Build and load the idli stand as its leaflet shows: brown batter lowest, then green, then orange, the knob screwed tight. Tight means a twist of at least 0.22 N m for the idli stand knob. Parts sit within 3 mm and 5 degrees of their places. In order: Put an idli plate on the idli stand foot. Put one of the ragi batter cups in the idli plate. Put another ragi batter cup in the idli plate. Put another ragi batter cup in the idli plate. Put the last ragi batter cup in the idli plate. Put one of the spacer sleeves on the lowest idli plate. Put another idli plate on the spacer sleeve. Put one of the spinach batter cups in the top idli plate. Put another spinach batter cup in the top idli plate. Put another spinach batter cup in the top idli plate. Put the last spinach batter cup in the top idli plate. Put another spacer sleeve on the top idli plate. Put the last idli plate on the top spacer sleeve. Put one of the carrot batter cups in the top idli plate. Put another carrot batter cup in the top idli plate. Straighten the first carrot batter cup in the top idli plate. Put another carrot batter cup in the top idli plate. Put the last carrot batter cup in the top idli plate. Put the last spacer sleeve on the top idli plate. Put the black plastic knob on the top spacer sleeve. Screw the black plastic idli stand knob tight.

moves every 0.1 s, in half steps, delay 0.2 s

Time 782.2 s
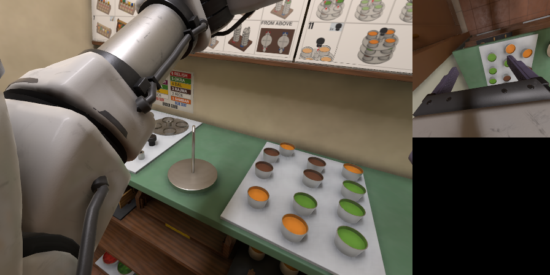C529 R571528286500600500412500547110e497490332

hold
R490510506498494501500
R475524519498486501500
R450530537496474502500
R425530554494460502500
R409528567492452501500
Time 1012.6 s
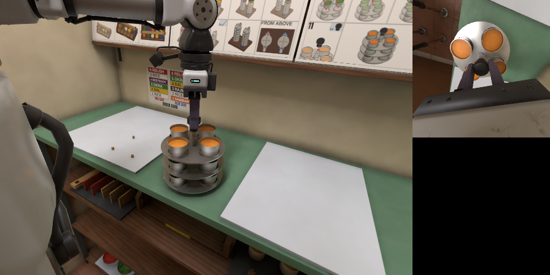C529 R494551359500600500505500600032e415495318

R498498501500610500500
R499498503500612500500
R499498503500614500500
R499498503500614500500
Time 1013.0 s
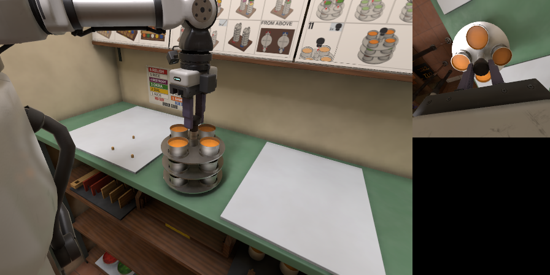C529 R494551359500600500565500576032e414502320

R499498503500612500500e502506504
R501498502500612500500
R501498502500612500500e501502502
R501498502500614500500e501490497
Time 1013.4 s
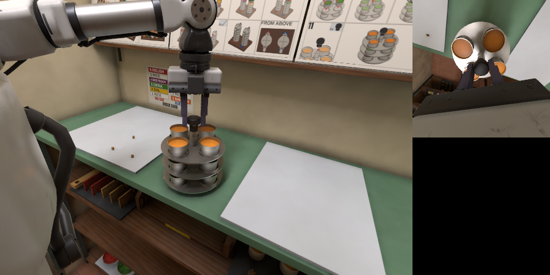C529 R494551359500600500600500490032e414508322

R501498502502614499500
R501498502502612499500e499496498
R501498502500612500500e502492499
R501498502500614500500e501502502
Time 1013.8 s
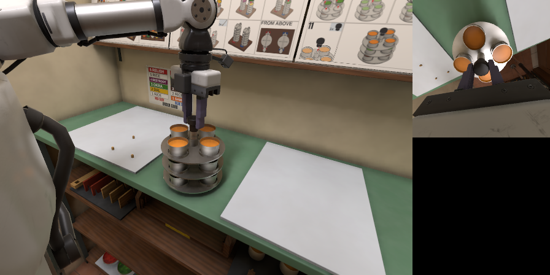C529 R494551359500600500566500425032e414508322

R501498502500614500500e502494499
R501498502502610499500
R501498502502592499500e502510504
R501498502500568500500e500484496
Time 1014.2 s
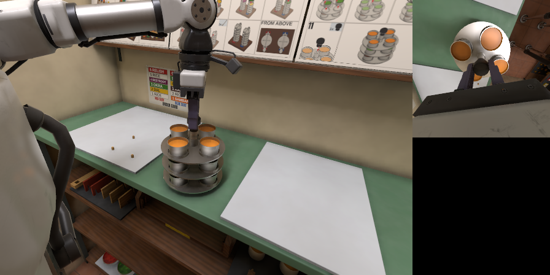C529 R494551359500600500487500401032e414507322

R501498502500538500500
hold
hold
hold
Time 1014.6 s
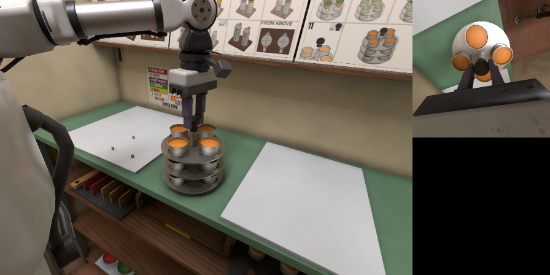C529 R494551359500600500438499421032e414507322

R500498500502518499500
R500498500502536499500
R500498500500544500500
R501498502500546500500
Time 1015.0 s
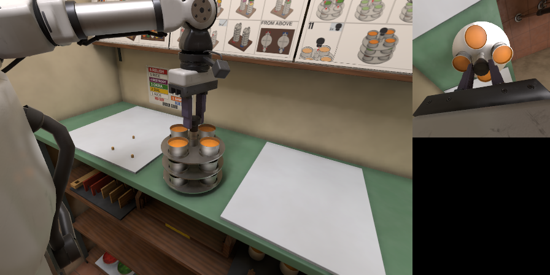C529 R494551359500600500431500428032e414508322

R500498500500546500500e499496498
R500498500500544500500e499476492
R500498500500544500500e500480494
R500498500500546500500
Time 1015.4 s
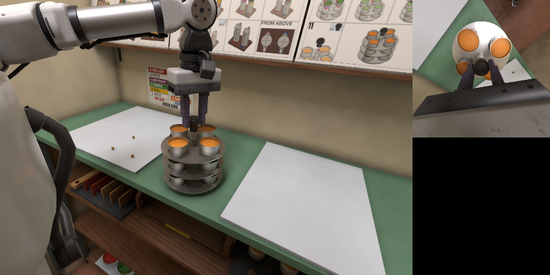C529 R494551359500600500411499455032e414507322

R500498500500546500500
R500498500500542500500
R500498500500528500500
hold
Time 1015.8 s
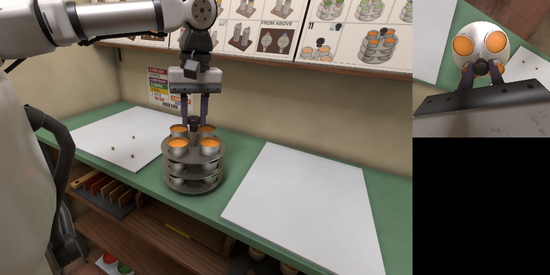C529 R494551359500600500401500486032e414508322

hold
R500498500500502500518
hold
hold
